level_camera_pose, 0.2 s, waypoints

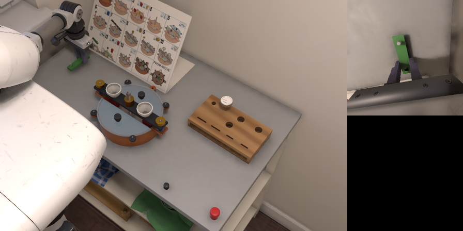R -352 1107 1127, -1 100 0, -78 0 62, 23. Base. Camera 1949, 0 80 61, 100 -1 0
R412777532499600500422500562023 B500500500

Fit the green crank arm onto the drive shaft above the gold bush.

R416767528500600500419500559000
